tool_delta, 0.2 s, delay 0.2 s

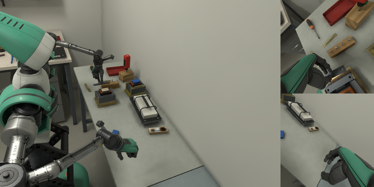R 3 814 617, 0 100 0, 84 0 54, 30, tips 15 25 124, 24 69 126, 6 70 125, -10 40 66, -22 39 59. L -214 893 1323, 20 87 -44, 37 -48 -79, 6, tips 14 -34 123, 23 -55 124, 5 -57 124, -10 -43 56, -22 -42 51. Base. Camera 1005, 5 59 80, 100 -8 0

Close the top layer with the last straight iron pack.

R500500500500500500501t500500500m500499500r500500500l500500500 L497522518496496487494t504473488i497511495m500512494r500500500l501501500 B500500500
